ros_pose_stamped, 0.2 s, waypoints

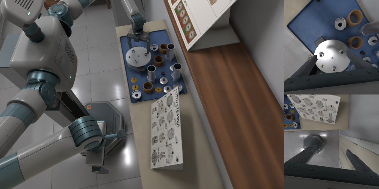R 370 -475 474, 0 0 -100, 0 -100 0, 128. L 483 316 142, 0 0 -100, 94 -35 0, 126. Base. Camera 531 -618 1209, -3 47 -88, 100 -1 -4
right_pose: {position: {x: 0.3704, y: -0.4750, z: 0.4738}, orientation: {x: -1.000, y: 0.000, z: 0.001, w: 0.001}}
right_gripper: {position: 0.1280}
left_pose: {position: {x: 0.4834, y: 0.3162, z: 0.1423}, orientation: {x: -0.822, y: -0.570, z: 0.000, w: 0.001}}
left_gripper: {position: 0.1262}
base: {forward: 0.0000, left: 0.0000, turn_left: 0.000}

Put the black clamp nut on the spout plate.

right_pose: {position: {x: 0.3702, y: -0.4749, z: 0.4740}, orientation: {x: -1.000, y: 0.000, z: 0.001, w: 0.001}}
left_pose: {position: {x: 0.5101, y: 0.2957, z: 0.1496}, orientation: {x: -0.786, y: -0.618, z: 0.000, w: 0.001}}
left_gripper: {position: 0.0945}
